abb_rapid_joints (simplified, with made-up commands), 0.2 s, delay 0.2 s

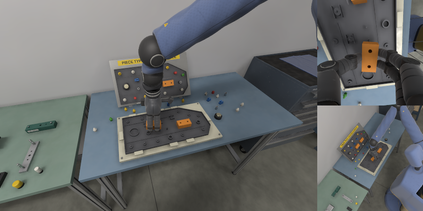R joints 124 16 -122 126 -53 15 15, 565 8 77, -1 1 -100, -100 -1 1, 30, tips 0 -28 176, 15 25 178, -15 25 178. Torso joints 640. Head -2 43. Camera 139 -6 595, 73 -2 -68, -3 -100 0
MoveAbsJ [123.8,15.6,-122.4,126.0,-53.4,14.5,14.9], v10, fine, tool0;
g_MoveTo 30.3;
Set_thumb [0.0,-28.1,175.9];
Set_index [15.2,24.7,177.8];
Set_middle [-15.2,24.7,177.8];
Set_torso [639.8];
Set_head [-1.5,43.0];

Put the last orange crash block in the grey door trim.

MoveAbsJ [124.6,19.5,-125.8,127.2,-53.1,13.7,1.6], v100, fine, tool0;
g_MoveTo 15.4;
Set_thumb [0.0,-10.1,169.6];
Set_index [15.2,11.6,173.3];
Set_middle [-15.2,11.6,173.2];
